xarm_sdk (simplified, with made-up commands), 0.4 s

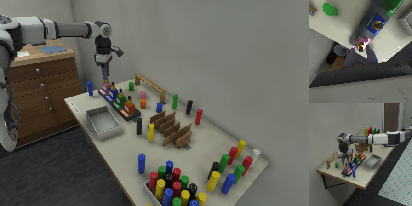R 693 417 111, 0 0 -100, -70 -71 0, 31. Base. Camera 323 -357 521, 57 60 -56, 76 -65 7
arm.set_servo_cartesian([692.7, 417.3, 111.3, 179.8, 0.1, -44.6])
arm.set_gripper_position(237)
base.move(0.0, 0.0, 0.0)

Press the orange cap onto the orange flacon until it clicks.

arm.set_servo_cartesian([697.2, 406.0, 120.8, 179.8, 0.1, -44.6])
arm.set_gripper_position(360)
